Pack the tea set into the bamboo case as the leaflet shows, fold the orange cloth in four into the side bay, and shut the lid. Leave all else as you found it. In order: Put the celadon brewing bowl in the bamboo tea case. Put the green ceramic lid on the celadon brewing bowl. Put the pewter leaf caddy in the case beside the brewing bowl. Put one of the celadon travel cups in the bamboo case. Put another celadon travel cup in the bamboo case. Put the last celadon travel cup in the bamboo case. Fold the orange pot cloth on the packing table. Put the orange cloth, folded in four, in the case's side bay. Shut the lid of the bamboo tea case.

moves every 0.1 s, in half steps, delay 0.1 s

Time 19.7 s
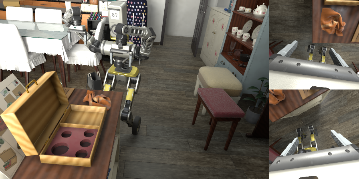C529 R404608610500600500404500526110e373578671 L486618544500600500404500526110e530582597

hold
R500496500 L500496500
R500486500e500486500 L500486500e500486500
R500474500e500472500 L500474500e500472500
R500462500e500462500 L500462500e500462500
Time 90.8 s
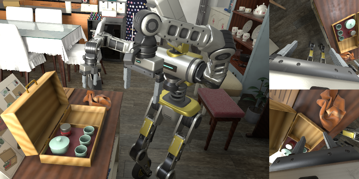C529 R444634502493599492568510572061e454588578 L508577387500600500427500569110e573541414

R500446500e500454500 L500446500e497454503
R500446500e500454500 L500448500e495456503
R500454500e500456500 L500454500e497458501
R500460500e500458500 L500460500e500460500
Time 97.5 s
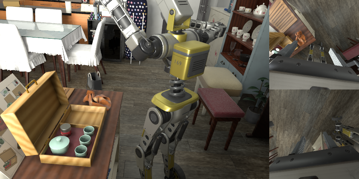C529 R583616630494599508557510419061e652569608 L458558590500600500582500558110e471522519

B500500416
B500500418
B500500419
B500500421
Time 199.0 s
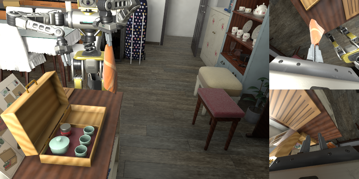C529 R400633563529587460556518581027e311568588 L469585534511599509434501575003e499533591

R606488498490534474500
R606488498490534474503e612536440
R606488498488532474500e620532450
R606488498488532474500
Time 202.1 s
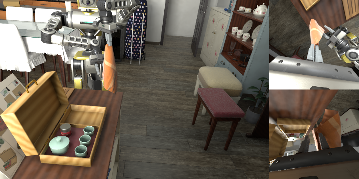C529 R457635539531566432591500542033e369586567 L469585534511599509434501575003e499533591

R503498494500500500497
hold
R500500500500500500497
hold
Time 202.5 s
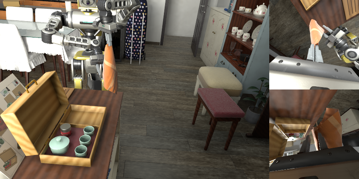C529 R458635538531566432591500542024e370586568 L469585534511599509434501575003e499533591

R498500500500500500497
hold
R500500500500500500497
hold
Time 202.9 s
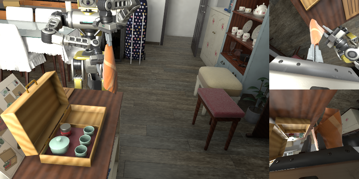C529 R458635538531566432591500542018e370586568 L469585534511599509434501575003e499533591

R500500500500500500497
hold
R500500500500500500497
hold
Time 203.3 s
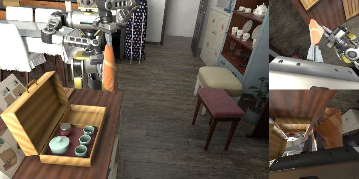C529 R458635538531566432591500542012e370586568 L469585534511599509434501575003e499533591

R500500500500500500497
hold
R500500500500500500497
hold
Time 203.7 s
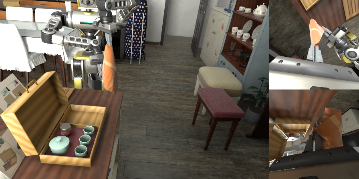C529 R458635538531566432591500542002e370586568 L469585534511599509434501575003e499533591

hold
hold
hold
hold
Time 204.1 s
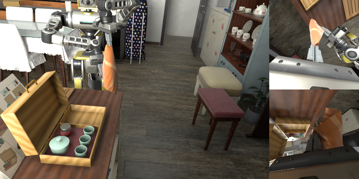C529 R458635538531566432591500542002e370586568 L469585534511599509434501575003e499533591

R478496523507490515500 L508508522501510508500
R454492543513478531500 L517518542500522514500
R444486553516472537500e467444492 L521522552497528518500
R442486555520470540500e470442495 L520522552497528518500
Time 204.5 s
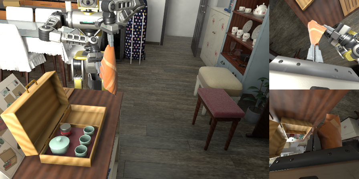C529 R452634543528574439585510551002e367583567 L471588539506600508442497581003e506533594

R442482555522468540500e468452497 L518526552499528520500
R446480554522466536500e469456501 L515530553497528520500
R446478554523464534500 L515534555495528517500e563530545
R448472556523464534500 L515534555495528517500e561528547
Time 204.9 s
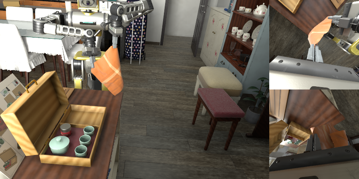C529 R440630555518588457566522572002e360572566 L475594551493600505461492592003e521538604

R452468555525462533500 L511538555495528517500
R454472553526462529500 L509544554495528517500
R459470550526464525500 L506542550493526517500
R462470546525466522500 L502538547493524515500
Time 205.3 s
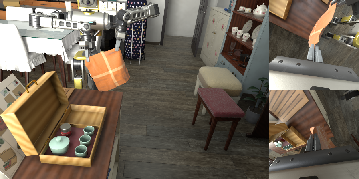C529 R430623566507597476539519590002e356564567 L477603563481598503482493598003e534545614

R469468541523468518500 L500536545494522513500
R473470540522470516500 L499536540494520513500
R476472536522472516500 L500536538492518511500
R476474532520476514500 L500532536492518511500
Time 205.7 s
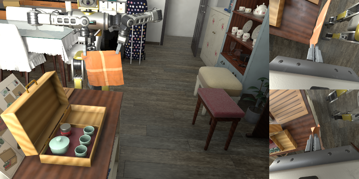C529 R423617576497600493514507599002e353561568 L477610572471596502499498600003e541554623

R484484520512486510500 L500520522
R491496507
hold
R496502499500500500500
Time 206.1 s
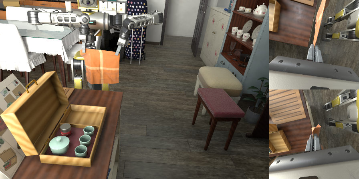C529 R421614579492600500505500600002e354559568 L476614576467594501505501600003e544559628

hold
L506500499500500498500
hold
L505500497
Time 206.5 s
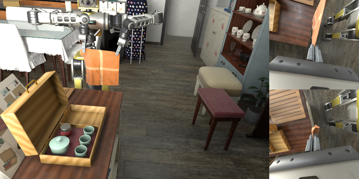C529 R421614579493600500504500600002e354560568 L476614576467594501506501600003e544559628

hold
hold
hold
hold
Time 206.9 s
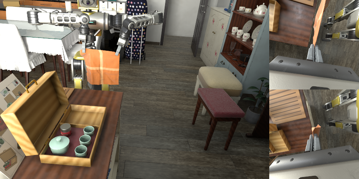C529 R421614579493600500504500600002e354560568 L476614576467594501506501600003e544559628

hold
hold
hold
hold
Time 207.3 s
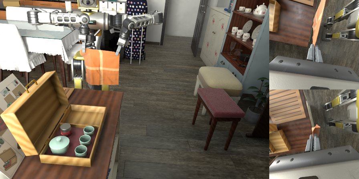C529 R421614579493600500504500600002e354560568 L476614576467594501506501600003e544559627

hold
hold
hold
hold
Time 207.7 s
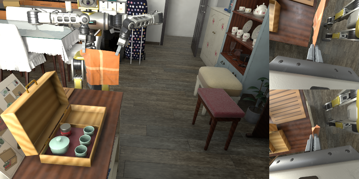C529 R421614579493600500504500600002e354560568 L476614576467594501506501600003e544559627

hold
hold
hold
hold
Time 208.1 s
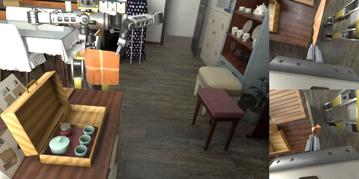C529 R421614579493600500504500600002e354560568 L476614576467594501506501600003e544559627

hold
hold
hold
hold
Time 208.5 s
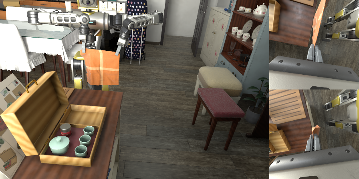C529 R421614579493600500504500600002e354560568 L476614576467594501506501600003e544559627

hold
hold
hold
hold
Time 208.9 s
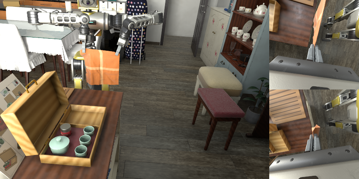C529 R421614579493600500504500600002e354560568 L476614576467594501506501600003e544559627

hold
hold
hold
hold
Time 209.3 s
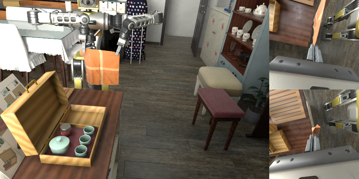C529 R421614579493600500504500600002e354560568 L476614576467594501506501600003e544559627

hold
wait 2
R490502500
R484502499
R480502499
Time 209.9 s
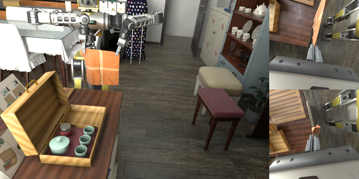C529 R421614579493600500504500600002e353560568 L476614576467594501506501600003e544559627

R480502501
hold
hold
hold
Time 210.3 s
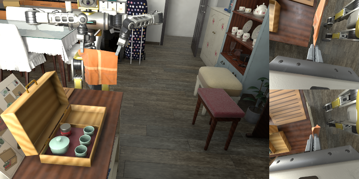C529 R418614579493600500504500600002e350560569 L476614576467594501506501600003e544559627

hold
hold
hold
hold
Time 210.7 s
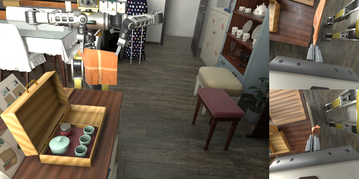C529 R418614579493600500504500600002e351560569 L476614576467594501506501600003e544559627

hold
hold
hold
hold
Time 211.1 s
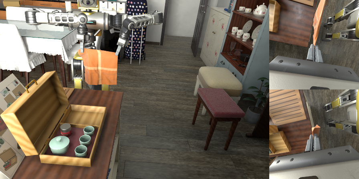C529 R418614579493600500504500600002e351560569 L476614576467594501506501600003e544559627

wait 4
R502536500504502503500 L510530500504498499500
R508570501506502501500 L514562500509498497500
R512590500508500501500 L518580499509500497500
R512592500508500499500 L516582499509500497500
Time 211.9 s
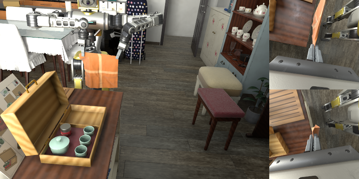C529 R420625580492600505505496600002e353567567 L478625576467594505506497600003e544561626

R511592494506502499500 L516582491507498497500
R510590479 L512580478505498497500
R505580456498500502500 L508570455498500498500
R501566435494500501500 L504560432494500499500
